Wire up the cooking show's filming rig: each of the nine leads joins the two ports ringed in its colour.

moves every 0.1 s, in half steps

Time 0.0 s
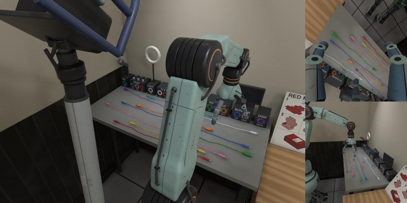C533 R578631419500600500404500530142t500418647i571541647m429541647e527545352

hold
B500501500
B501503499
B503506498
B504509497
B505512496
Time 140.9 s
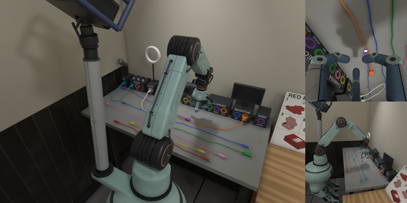C533 R565675492498600510401499484033t500475633i521512632m479512633e531563425

R463500517497464498500
R463500517498464499500
R461500516498464499500
R461502516497466498500
R461502516497466498500
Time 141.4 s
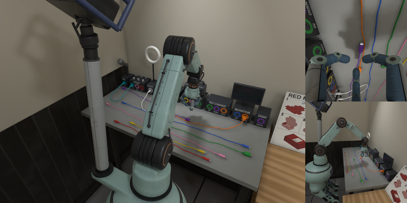C533 R554675496498600506412501452033t500475633i521512632m479512633e527563428

R463500517498464499500
R463500517498464499500
R460502518498464499500
R450508521497466500500
R442514525497468500500
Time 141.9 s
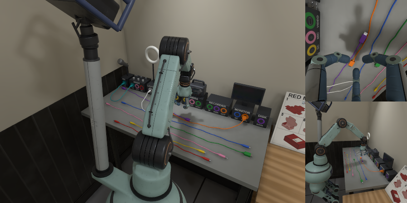C533 R543676501497600503434500425033t500475633i521512632m479512633e523565431

R441520527500478500500
R446524523500492500500
R461520516
R476512510
R486508505
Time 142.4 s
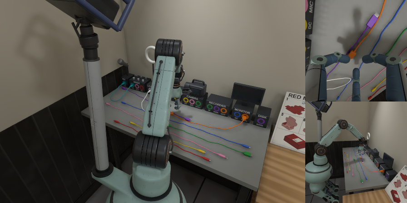C533 R531681507498600501441500419033t500475633i521512632m479512633e518568436

R492506504
hold
hold
hold
hold
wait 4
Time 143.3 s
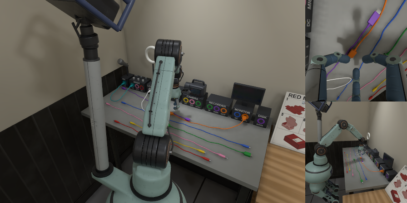C533 R530682507497600502441500419033t500475633i521512632m479512633e518569437

R497510500t500496500i503502500m496502500
R493522503500500497500
R491540506498502496500t500497500
R488554506498502496500
R491554506500502497500
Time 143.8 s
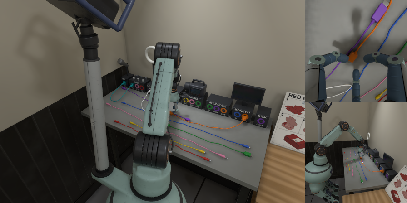C533 R528691508500600500441500420040t500472633i524514632m475514633e517573441

R493544503
R497530500
R500518500
R498510496
R493504493
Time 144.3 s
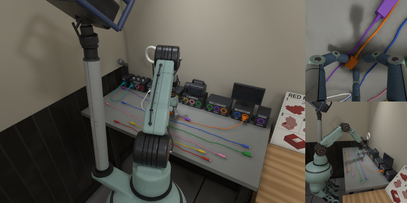C533 R527697508500600501440501420040t500472633i524514632m475514633e517577444

R489502487
R489500487
R491494491
R496488495
R502474497500498500500
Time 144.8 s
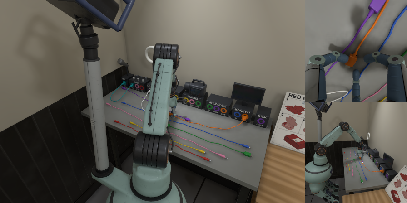C533 R525696505500600501440501420040t500472633i524514632m475514633e516574443

R510460497499494502500
R514450495500490503500
R516446494502490504500
R514456495502492504500
R508472496500494503500
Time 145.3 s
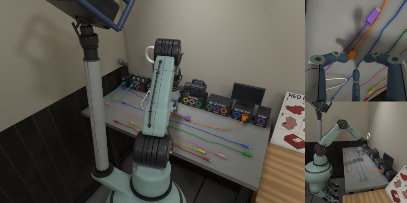C533 R528683504497600502447500415040t500472633i524514632m475514633e517568436

R504484498
R503490500500498500500
hold
hold
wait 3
R500502500500504500500t500504499i497498499m504498498
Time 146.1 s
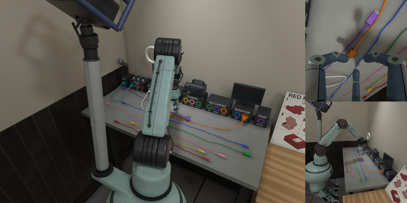C533 R528681504497600502448500415040t500472633i524514632m475514633e517566435

R500502500500508500500t500511496i488493494m512493493
R502504501500516500500t500505498i495497497m506497497
R502508501499522502500t500510496i487493493m513493493
R502510501499526502500t500496503i505503504m496502504
R502510504498528499500
